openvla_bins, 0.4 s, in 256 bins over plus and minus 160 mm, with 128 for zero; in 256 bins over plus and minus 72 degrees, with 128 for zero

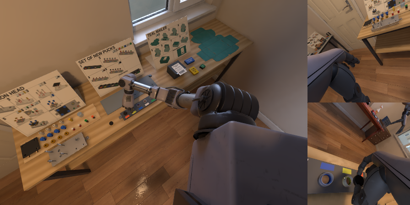R -174 39 896, -24 45 86, 10 89 -44, 13, tips 15 27 108, 22 64 110, 5 45 63, -12 42 56, -28 40 51. L -233 591 463, 0 45 89, 97 22 -11, 96, tips 15 12 123, 26 -105 124, 5 -106 125, -16 -106 122, -40 -102 103. Base. Camera 865, 0 -45 -89

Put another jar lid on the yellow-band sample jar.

130 129 131 128 128 128 0 128 128 128 128 128 128 128 128 128 128 128 128 128 128 128 128 128 128 128 128 128 255 128 128 128 128 128 128 128 128 128 128 128 128 128 128 128 128 128 128
